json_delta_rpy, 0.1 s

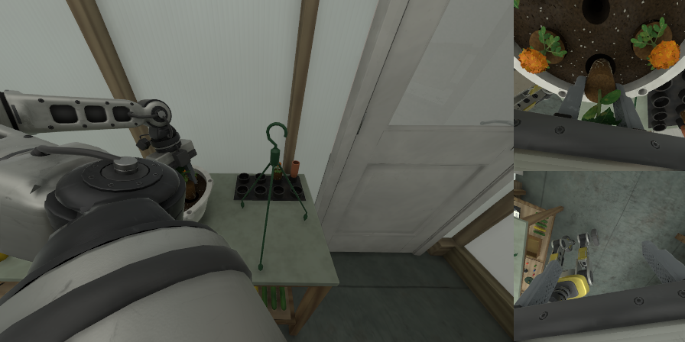R 349 -316 1317, 0 0 -100, 0 -100 0, 110. L 135 498 980, 8 -16 -98, 90 43 0, 37. Base. Head 55 38. Camera 90 71 1325, 45 64 -62, 82 -57 0

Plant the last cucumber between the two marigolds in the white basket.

{"left": {"position": {"x": 0.0, "y": 0.3, "z": -8.8}, "grip": 0.32}}
